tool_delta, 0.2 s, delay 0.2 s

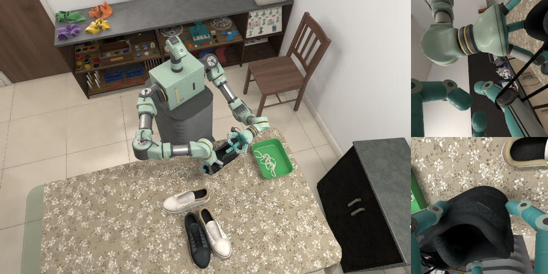R 10 1317 633, 16 98 14, -94 11 33, 91, tips 0 -57 146, 45 23 146, -48 22 147. L 98 1158 627, -76 1 -65, -15 97 19, 9, tips 0 0 147, 16 -9 109, -16 -10 109. Base. Camera 1564, -1 85 52, 100 1 0

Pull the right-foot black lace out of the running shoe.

R500500500500500500485t499528497i481486496m532475490 L492480496498500497501t500499499i500500500m500500500 B500500500
